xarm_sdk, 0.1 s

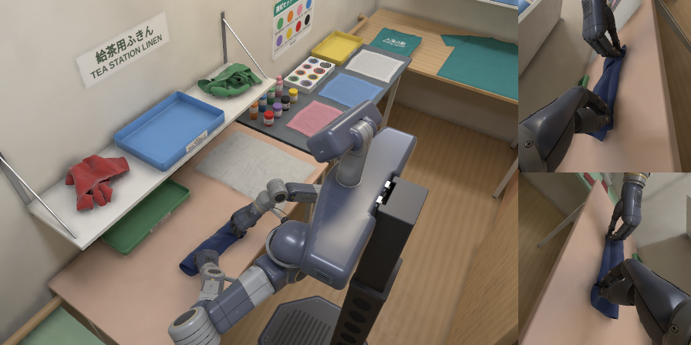R 384 0 28, 34 -5 -94, 32 94 6, 0, tips 16 47 124, 21 60 126, 5 56 126, -13 50 122, -27 52 109. L 401 197 27, 38 1 -93, -48 86 -18, 0, tips 15 -49 123, 21 -62 125, 3 -61 126, -12 -55 122, -27 -57 109. Base. Camera -138 729 1279, 36 -59 -72, -85 -52 0
right.set_servo_cartesian([384.0, -0.4, 28.3, 176.1, 19.8, 159.8])
right.set_gripper_position(0)
right.move_thumb(15.9, 46.7, 124.4)
right.move_index(20.7, 59.7, 126.0)
right.move_middle(4.5, 56.2, 126.3)
right.move_ring(-12.9, 50.2, 121.6)
right.move_little(-27.1, 51.7, 109.4)
left.set_servo_cartesian([401.2, 197.2, 27.5, -168.7, 19.4, -146.9])
left.set_gripper_position(0)
left.move_thumb(14.9, -48.9, 123.3)
left.move_index(21.5, -62.3, 125.5)
left.move_middle(3.4, -60.7, 126.0)
left.move_ring(-12.4, -55.3, 121.8)
left.move_little(-27.2, -56.6, 108.9)
base.move(0.0, 0.0, 0.0)

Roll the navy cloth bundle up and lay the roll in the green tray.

right.set_servo_cartesian([382.7, -0.7, 28.7, 176.3, 18.2, 157.9])
right.move_thumb(18.3, 71.5, 112.9)
right.move_index(20.0, 44.1, 120.4)
right.move_middle(4.8, 46.5, 121.8)
right.move_ring(-12.9, 50.7, 121.7)
right.move_little(-27.1, 51.7, 109.5)
left.set_servo_cartesian([400.7, 196.4, 27.7, -168.1, 17.4, -141.2])
left.move_thumb(18.0, -70.7, 112.6)
left.move_index(20.0, -48.5, 121.1)
left.move_middle(4.0, -51.9, 122.4)
left.move_little(-27.1, -56.6, 108.9)
